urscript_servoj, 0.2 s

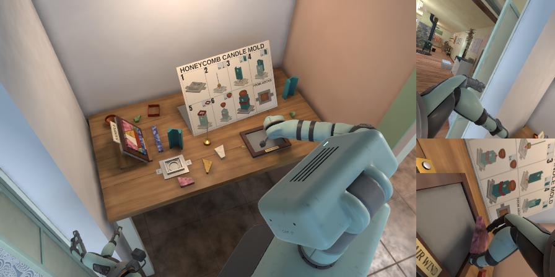R joints -11 62 -12 99 32 -85 77, 298 -598 44, -29 -42 -86, 82 -58 1, 34, tips 12 7 105, 13 69 105, 5 38 53. L joints 3 22 -14 143 14 -72 121, 432 170 328, 71 -65 -28, -70 -71 -12, 81, tips 13 10 103, 18 -89 104, 3 -89 105. Torso joints 388. Base. Camera 47 262 1077, 35 -51 -79, -82 -57 0
servoj([-0.1961, 1.0780, -0.2041, 1.7357, 0.5648, -1.4760, 1.3357]) # right
rq_move(147) # right
set_thumb([0.012, 0.007, 0.105]) # right
set_index([0.013, 0.069, 0.105]) # right
set_middle([0.005, 0.038, 0.053]) # right
servoj([0.0596, 0.3792, -0.2360, 2.4935, 0.2503, -1.2652, 2.1044]) # left
rq_move(0) # left
set_thumb([0.013, 0.010, 0.103]) # left
set_index([0.018, -0.089, 0.104]) # left
set_middle([0.003, -0.089, 0.105]) # left
set_torso([0.388])
set_base([0.000, 0.000, 0.0000])

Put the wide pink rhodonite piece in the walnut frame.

servoj([-0.1906, 1.0605, -0.2139, 1.7198, 0.5393, -1.4691, 1.3470]) # right
rq_move(196) # right
set_thumb([0.012, 0.020, 0.104]) # right
set_index([0.014, 0.056, 0.104]) # right
set_base([0.000, 0.000, 0.0001])
